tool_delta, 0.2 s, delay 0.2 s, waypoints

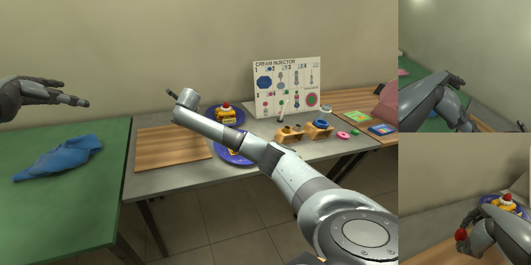R -76 442 658, -44 87 21, 55 8 83, 14, tips 16 25 123, 25 67 125, 6 44 71, -13 41 63. L -309 171 351, 45 52 73, 83 5 -55, 96, tips 17 13 122, 29 -106 123, 6 -107 125, -18 -107 121. Base. Head -23 39. Camera 503, 0 63 78, 100 0 0

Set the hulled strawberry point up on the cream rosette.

R506499489500500500496t501502499i500498499m500500499r500501499 L500500500 B500500501 E498501
